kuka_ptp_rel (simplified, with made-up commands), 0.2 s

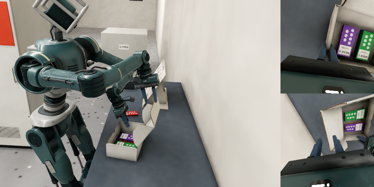R joints 95 19 -85 92 -100 91 -20, 507 -27 299, 27 1 -96, -96 -5 -27, 35. L joints 61 37 -103 125 -152 84 -80, 354 106 59, 42 1 -91, 4 -100 1, 9. Torso joints 444. Base. Camera 679 -975 753, -21 89 -40, 97 25 4

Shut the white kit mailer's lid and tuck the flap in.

R: PTP_REL {A1 1.09, A2 -2.70, A3 0.48, A4 -8.90, A5 0.60, A6 -0.07, A7 -5.68}
R: GRIP(55.9)
L: PTP_REL {A1 0.00, A2 -0.03, A3 0.00, A4 0.04, A5 -0.02, A6 0.08, A7 0.04}
L: GRIP(0.0)
